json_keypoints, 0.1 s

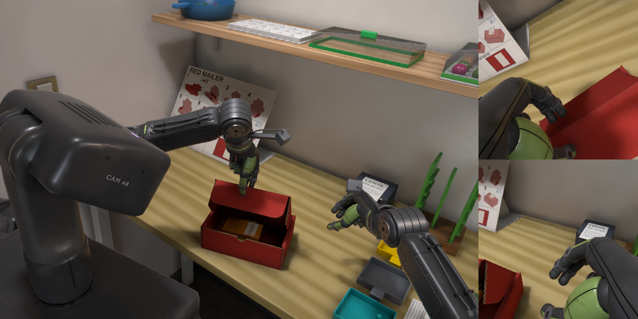R 559 -206 175, 13 61 -78, 98 1 18, 31, tips 15 23 124, 23 69 125, 6 70 125, -10 40 66, -21 39 60. L 549 22 183, -17 -3 -98, -97 -18 18, 35, tips 16 -24 124, 24 -73 125, 7 -73 125, -10 -40 66, -21 -39 60. Base. Camera -166 -315 715, 77 39 -50, 48 -88 6
{"right": {"points": [542.7, -278.8, 268.8, 533.6, -206.2, 170.4, 583.8, -205.6, 179.4], "thumb": [14.7, 23.5, 124.2], "index": [23.3, 69.4, 125.1], "middle": [5.9, 69.6, 125.3], "ring": [-9.7, 40.4, 65.7], "little": [-21.5, 38.7, 59.7]}, "left": {"points": [569.9, 25.6, 301.0, 522.7, 17.2, 187.6, 575.5, 27.0, 178.0], "thumb": [15.8, -23.7, 124.3], "index": [23.9, -73.2, 125.5], "middle": [6.7, -73.4, 124.9], "ring": [-9.8, -40.2, 65.9], "little": [-20.9, -39.2, 59.6]}, "base": [0.0, 0.0, 0.000]}

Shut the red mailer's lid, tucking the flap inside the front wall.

{"right": {"points": [542.5, -277.9, 269.1, 533.4, -205.3, 170.6, 583.7, -204.7, 179.6], "thumb": [14.7, 23.6, 124.2], "middle": [5.9, 69.1, 125.3], "little": [-21.3, 38.7, 59.8]}, "left": {"points": [557.0, 27.1, 296.6, 513.9, 19.3, 181.3, 569.4, 30.1, 173.9], "thumb": [14.8, -20.7, 124.3], "index": [23.9, -73.6, 124.7], "ring": [-9.9, -40.3, 65.4], "little": [-21.4, -39.2, 59.0]}, "base": [-0.1, 0.0, 0.000]}
